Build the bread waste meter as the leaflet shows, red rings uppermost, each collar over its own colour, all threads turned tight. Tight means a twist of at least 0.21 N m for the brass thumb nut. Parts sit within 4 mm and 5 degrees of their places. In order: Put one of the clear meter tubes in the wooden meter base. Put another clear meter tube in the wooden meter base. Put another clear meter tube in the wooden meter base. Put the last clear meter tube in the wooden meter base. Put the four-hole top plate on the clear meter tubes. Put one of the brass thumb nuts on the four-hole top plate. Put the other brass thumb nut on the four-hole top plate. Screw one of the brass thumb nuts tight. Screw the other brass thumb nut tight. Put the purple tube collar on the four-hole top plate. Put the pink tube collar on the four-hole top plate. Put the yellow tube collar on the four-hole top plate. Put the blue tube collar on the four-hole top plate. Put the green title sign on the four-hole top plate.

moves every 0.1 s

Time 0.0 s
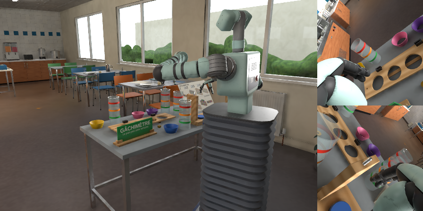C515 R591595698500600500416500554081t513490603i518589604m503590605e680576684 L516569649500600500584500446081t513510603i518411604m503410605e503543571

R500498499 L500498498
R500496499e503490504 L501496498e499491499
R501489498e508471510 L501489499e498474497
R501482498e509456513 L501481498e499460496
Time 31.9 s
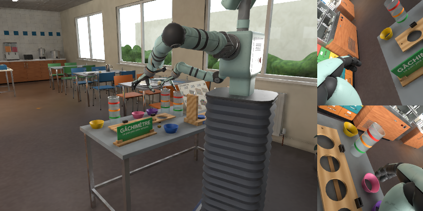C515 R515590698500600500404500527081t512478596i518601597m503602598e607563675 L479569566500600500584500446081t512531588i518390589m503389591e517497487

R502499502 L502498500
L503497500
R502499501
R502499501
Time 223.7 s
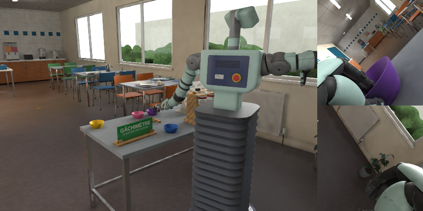C515 R733569632500600500555500583026t513521604i518559605m503559605e729519538 L489654760469588537557548433003t513470604i518455605m504455605e535595664

Li499514493
hold
Lt503477490i502514493
Li502515493m500509496
Lt503476489
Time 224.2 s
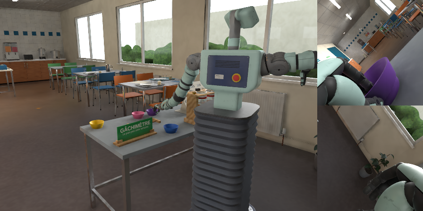C515 R733569632500600500555500583026t513521604i518559605m503559605e729519538 L489654760469588537557548433002t513470604i515456605m504456605e535595665

L499492499t503475488i501516492
L499481499
L500475499t503474487i500517491m501510495
L500475499
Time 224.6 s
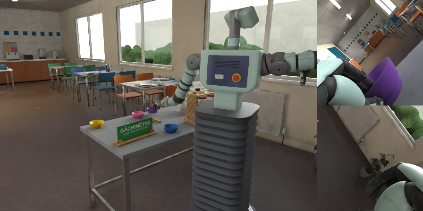C515 R733569632500600500555500583026t513521604i518559605m503559605e729519538 L489646760469588536557548433002t513469604i518456605m504455606e534597661

L500482499t503472486i498518491m501512494
L500492500500500500500t504470484i497519490m500513493
Lm500513492
Lm498514492
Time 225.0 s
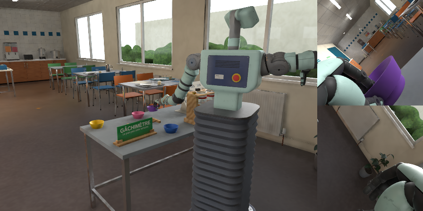C515 R733569632500600500555500583026t513521604i518559605m503559605e729519538 L490644760469588536557548433002t513469604i518456605m504455606e533597659

Lm498514491
Le492497499
Lm502513492e480492497
L499497499e473488498
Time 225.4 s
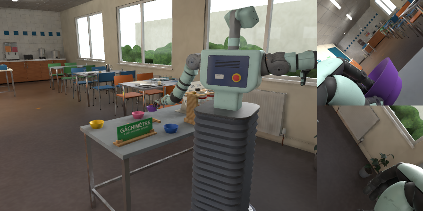C515 R733569632500600500555500583026t513521604i518559605m503559605e729519538 L490643760469588536557548433002t513469604i518456605m502456605e529595659

L499498499e472485500
Le473482503
Le474480506
Le476478509
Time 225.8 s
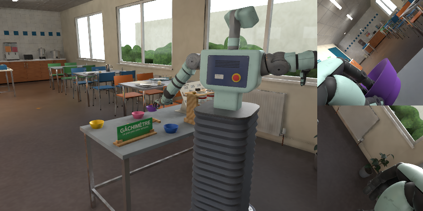C515 R733569632500600500555500583026t513521604i518559605m503559605e729519538 L489644760469588537557548433001t514470604i518456605m501456605e518588660

L500498499e479477511
Le482476513
L500498499e486475515
Le489475517
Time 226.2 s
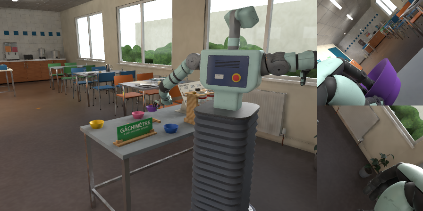C515 R733569632500600500555500583026t513521604i518559605m503559605e729519538 L490644760469588537557548433001t514470604i518456605m501456605e510578665

Le492475518
Le496480515
hold
L500498499
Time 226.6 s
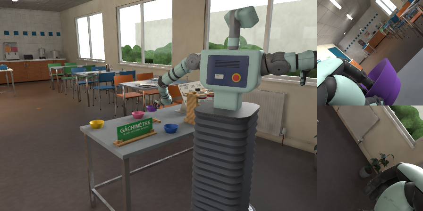C515 R733569632500600500555500583026t513521604i518559605m503559605e729519538 L489644760469588537557548433001t514470604i518456605m501456605e508570671

hold
hold
L500479499
L499459499
L499450498t502470483e476462497
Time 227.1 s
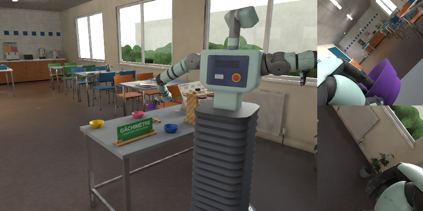C515 R733569632500600500555500583026t513521604i518559605m503559605e729519538 L489635760469588536557548433001t514470604i518456605m501456605e503564670

L501446499e479456499
L505445499e484456501
L511446498500501500500
L522451496500503500500
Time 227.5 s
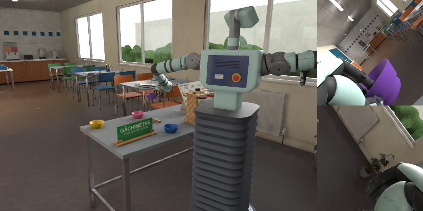C515 R733569632500600500555500583026t513521604i518559605m503559605e729519538 L491612760469588537556548433001t514469604i518455605m501456605e495545669

L533458495499504500500
L541468494499505500500t501470484i498520489m503513492
L548477493500506500500e504490507
L551483493500506500500
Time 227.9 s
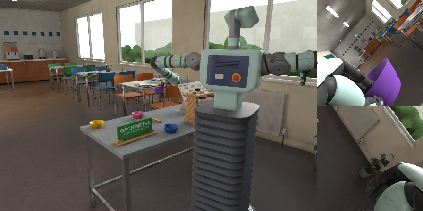C515 R733569632500600500555500583026t513521604i518559605m503559605e729519538 L506599758472588538552547429001t513469603i517455605m502456605e495535671

L552487493499506499500
L552490492499507499500
L552490492500507500500
L552490492500507500500
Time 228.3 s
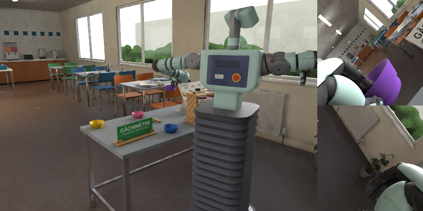C515 R733569632500600500555500583026t513521604i518559605m503559605e729519538 L532594755476589540544546423001t513469603i517455605m503456605e498543674

L553490492500507499500e517523514
L552490492500506499500
L551490492500506500500
L551490492500507500500
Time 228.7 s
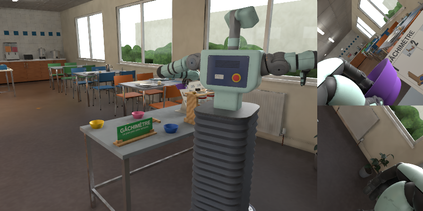C515 R733569632500600500555500583026t513521604i518559605m503559605e729519538 L553591753480589541538546420001t513469603i517455605m503456605e507555681

L551490492500507499500e530523515
L551490492500507499500e533520516
L552490493500507499500e536519515
L551491493499506499500e539518514
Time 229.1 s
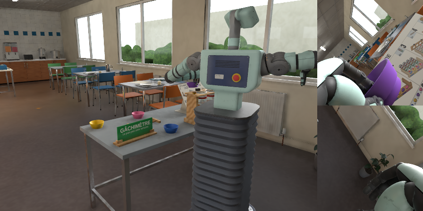C515 R733569632500600500555500583026t513521604i518559605m503559605e729519538 L577587750485589543530545416001t513469603i517455605m503456605e522565688

L551490492499506499500e540515513
L551490492500507499500e541512512
L551491492500507499500e542508510
L551490492500507499500e543505509
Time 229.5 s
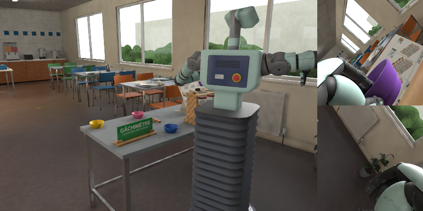C515 R733569632500600500555500583026t513521604i518559605m503559605e729519538 L600584748490590543522544413001t513469603i517455605m503456605e541571693

L550490492500507500500e542501508
L550490492500507499500e542498507
L547492493500506499500e539496506
L534503494500505499500e527497503
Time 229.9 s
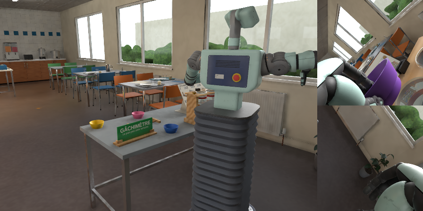C515 R733569632500600500555500583026t513521604i518559605m503559605e729519538 L626580745494590543512544411001t513469603i517455605m503456605e560571697

L519513497e512499500
L507511499
L500503499
Lt502471485m501514491
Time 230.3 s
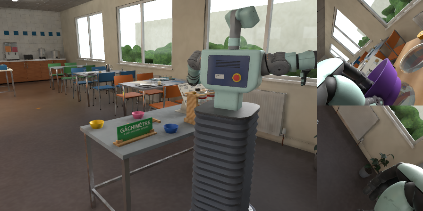C515 R733569632500600500555500583026t513521604i518559605m503559605e729519538 L632584744496590544511544411001t513469603i517455605m503456605e563571697

L498498499500501500500
hold
L499499500
hold
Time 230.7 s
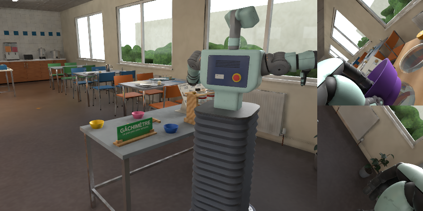C515 R733569632500600500555500583026t513521604i518559605m503559605e729519538 L632584744496590543510544411001t513469603i517455605m504456605e563570697

hold
L498501499501500500500
L499503499502500501500
L499504499502500502500
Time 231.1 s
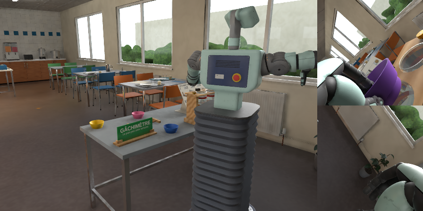C515 R733569632500600500555500583026t513521604i518559605m503559605e729519538 L632585744496589545509545411001t513469603i517455605m504456605e563571696

L499504498502500502500
L499504498502500501500
L499504499
L499504500
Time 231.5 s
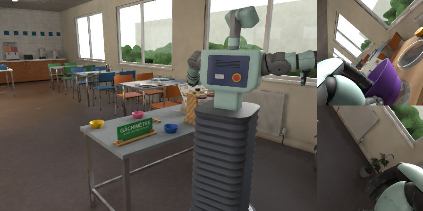C515 R733569632500600500555500583026t513521604i518559605m503559605e729519538 L632587744494588547508547412001t513469603i517455605m504456605e563571696

L499504500
L498504500
L498504501501500500500
L498503502502500501500
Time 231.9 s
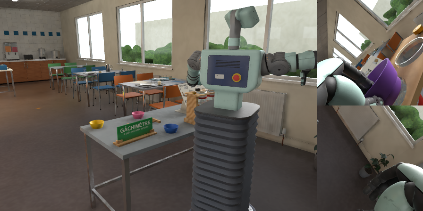C515 R733569632500600500555500583026t513521604i518559605m503559605e729519538 L632590744494588547508547412001t513469603i517455605m504456605e562572696

L499503500503500500500
L499504498504500500500
L499504498505500500500
L499504498505500500500
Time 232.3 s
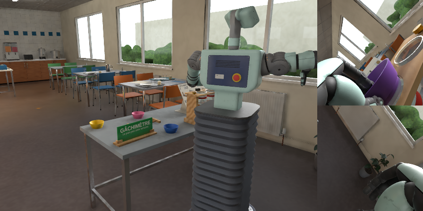C515 R733569632500600500555500583026t513521604i518559605m503559605e729519538 L632592744493586551508552415001t513469603i517455605m504456605e562573695

L499504498504500500500
L499504498504500500500
L499504498504500501500
L499502498
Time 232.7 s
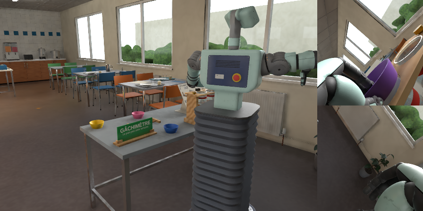C515 R733569632500600500555500583026t513521604i518559605m503559605e729519538 L632594744492582557508557419001t513469603i517455605m504456605e562574694

hold
hold
L499499500
hold
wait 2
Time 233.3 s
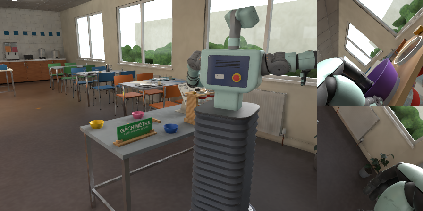C515 R733569632500600500555500583026t513521604i518559605m503559605e729519538 L632594744492581558507558419001t513469603i517455605m504456605e562574694

hold
L499498500
hold
Lt501472486i499519490m501515490
hold
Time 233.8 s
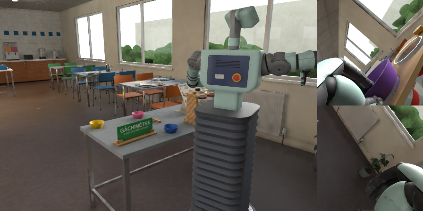C515 R733569632500600500555500583026t513521604i518559605m503559605e729519538 L632594744492581558507558419001t513469603i517455605m504456605e563574694

L498499499t500481492i500513494m501510494
L498500499t500495499i499503499m501502499
L498501499t500500499i498499500m500499500
Lt499500499i496498500m498498500
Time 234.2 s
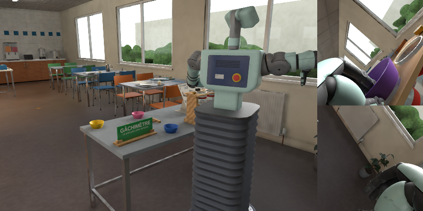C515 R733569631500600500555500583026t513521604i518559605m503559605e729519538 L632594744492581558508558419004t514471604i518454605m505455605e562574694

Lt499501500i499498500m500499500
Lt499502500i499498500m499498500
Lt499507500i499493499m499492499
Lt499512500i500485499m499488499
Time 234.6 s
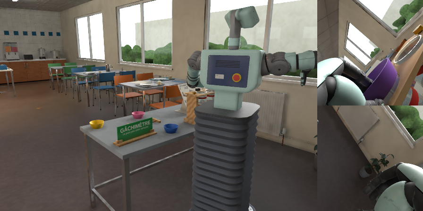C515 R733569632500600500555500583026t513521604i518559605m503559605e729519538 L632595744492581558507558419008t513472604i517451606m504452605e562574694

Lt500510501m499486500
Li501492500m500492501
Lt500507502
Lt500508501
Lt500509501i500501501
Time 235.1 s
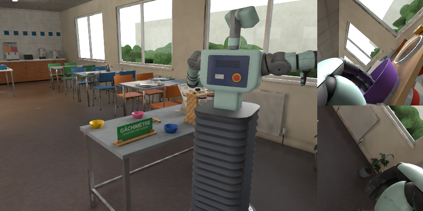C515 R733569632500600500555500583026t513521604i518559605m503559605e729519538 L632594744492581558508558419028t513478604i517438605m504438605e562574694

L499500498t500510501
L499500497
L499500497t499510501
L499494497t499511501
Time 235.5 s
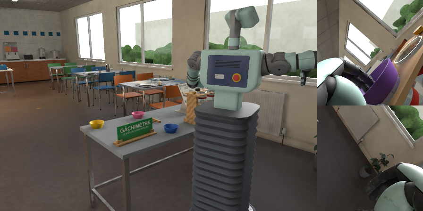C515 R733569632500600500555500583026t513521604i518559605m503559605e729519538 L632594743492581558507558419030t513481604i517439606m504438605e562575694

L499477497t499511501
L498460499e503493505
L495450501500499500500t500497500e504489507
L489449504500498500500t501494500e502489507
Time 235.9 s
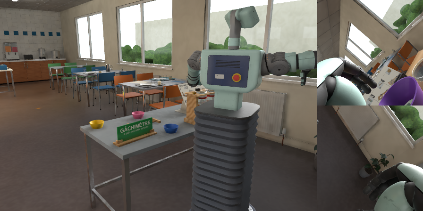C515 R733569632500600500555500583026t513521604i518559605m503559605e729519538 L631576743492581557508558419037t512488605i517439606m504438605e563572695

L476458510500496499500t501494500e492491506
L463474516500494499500e480493505
L455494519500493500500e469495502
L452510521500493500500e463497499
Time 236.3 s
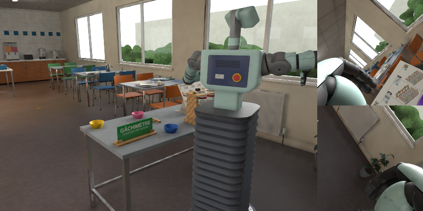C515 R733569632500600500555500583026t513521604i518559605m503559605e729519538 L615569750488582556516557420033t513484605i517439606m504438605e555569697

L452517521499493499500e462496497
L453519520499492499500e464495496
L454520519500492499500e466493494
L454520519500493500500e468492494
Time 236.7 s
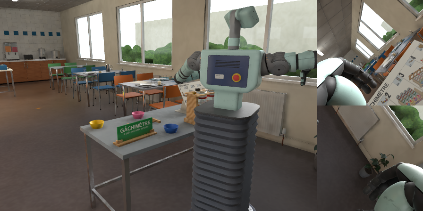C515 R733569632500600500555500583026t513521604i518559605m503559605e729519538 L594578759483583554525556421033t513484605i517439606m504438605e538567695

L454520519499493500500e470490494
L454521519499493499500e474490493
L454519520499493499500e477490493
L453520519499493499500e480491494
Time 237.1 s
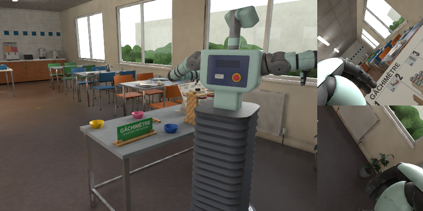C515 R733569632500600500555500583026t513521604i518559605m503559605e729519538 L573588767478584550534555424033t513484605i517439606m504438605e525562692

L454520518499493499500e483492494
L454520516500493500500e485493494
L452521512500492500500e486494493
L451521506499492499500e485495492
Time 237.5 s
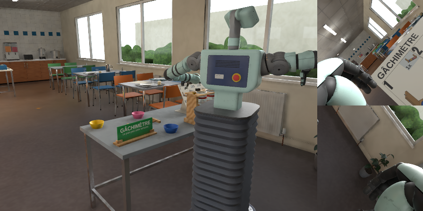C515 R733569632500600500555500583026t513521604i518559605m503559605e729519538 L554597773473584547542554427033t513484605i517439606m504438605e518559688

L452521500499493499500
L452521494499493499500
L452521488499492499500
L453520483499492500500
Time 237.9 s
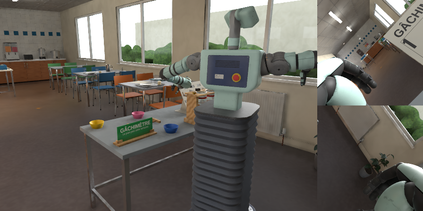C515 R733569632500600500555500583026t513521604i518559605m503559605e729519538 L530608770470586542552552432033t513484605i517439606m504438605e510557683

L455520480499493500500e483494486
L455520478500493500500e484493487
L455520478499493500500
L456520478499493499500
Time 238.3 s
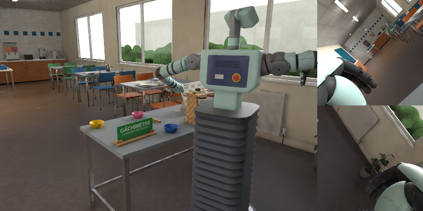C515 R733569632500600500555500583026t513521604i518559605m503559605e729519538 L512617761466586538558551437033t513484605i517439606m504438605e503555676

L455520478499492499500
L455520479499492500500
L455520478499493500500e492499490
L455520478499493499500e493499491
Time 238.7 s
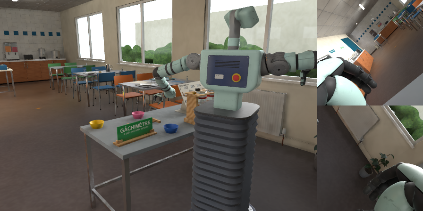C515 R733569632500600500555500583026t513521604i518559605m503559605e729519538 L489628750463587532566549444033t513484605i517439606m504438605e498554670

L455520478499493499500e495503491
L456520478499493500500e497506491
L456519478500492500500e498508491
L460521480499493500500
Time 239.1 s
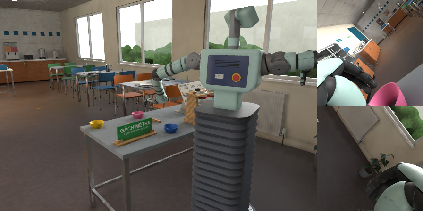C515 R733569632500600500555500583026t513521604i518559605m503559605e729519538 L470638740461588527573548451033t513484605i517439606m504438605e497557666

L473524487499496500500
L486523493500498500500
L495512497
L500502498
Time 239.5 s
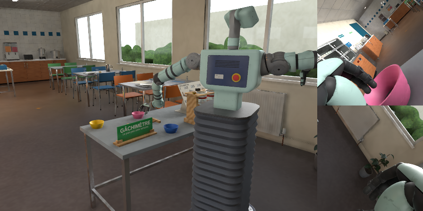C515 R733569632500600500555500583026t513521604i518559605m503559605e729519538 L464646737460588526574548453033t513484605i517439606m504438605e500564665

hold
hold
L500498500
hold
L498504501
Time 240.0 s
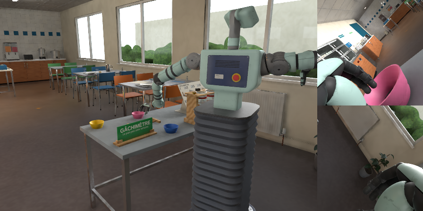C515 R733569632500600500555500583026t513521604i518559605m503559605e729519538 L464646737460588526574548453033t513484605i517439606m504438605e500564665

L496512503
L495516504500499500500
L495515505
L497509503
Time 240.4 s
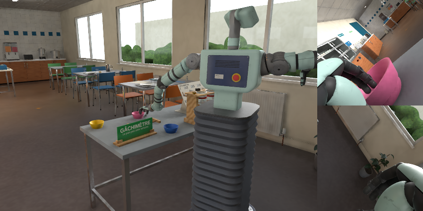C515 R733569632500600500555500583026t513521604i518559605m503559605e729519538 L462653739460588525575548454033t513484605i517439606m504438605e506572667

L499502500
L500499499
hold
Lt500498500i500503500m500501500
Lt500494500i500507500m500505500
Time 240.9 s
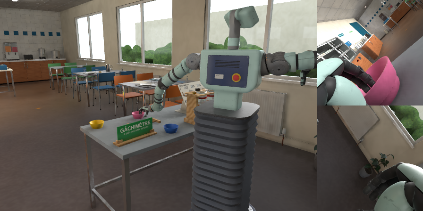C515 R733569632500600500555500583026t513521604i518559605m503559605e729519538 L461654739460588525575548454032t513483605i517439606m504439605e508573668

hold
Lt500494500i500507500m500505500
Lt500494500i500507500m500505500
Lt500495500i500507500m500505500
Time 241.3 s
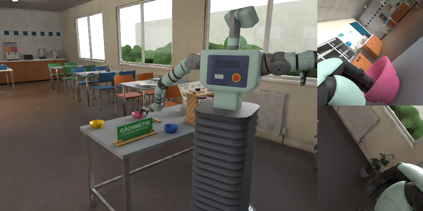C515 R733569632500600500555500583026t513521604i518559605m503559605e729519538 L462654739460588525575548454020t513477605i517447606m504444605e508573668

Lt500494500i500507500m500505500
Lt500494500i500507500m500505500
Lt500494499i500506499m500505500
Lt500494500i500502499m500505500
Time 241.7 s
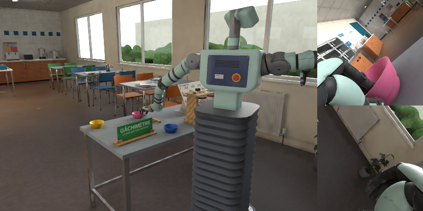C515 R733569632500600500555500583026t513521604i518559605m503559605e729519538 L461654739460588525575548454006t513470605i518454606m504451606e508573668

Lt500499500m500506500
Lt500499499m500506500
Lt501488496i499509497m500503498
Lt502475489i499517493m500506495
